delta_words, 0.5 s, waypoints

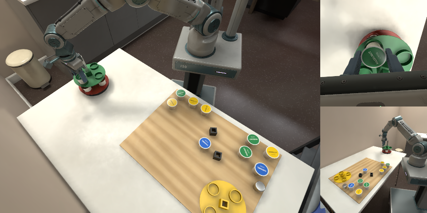R -406 614 577, 0 100 0, -81 0 59, 49. Base. Camera 743, -2 84 54, 100 3 0

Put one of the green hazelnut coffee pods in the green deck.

R down 4 away 1 tipaway 0 open 11 B500500500
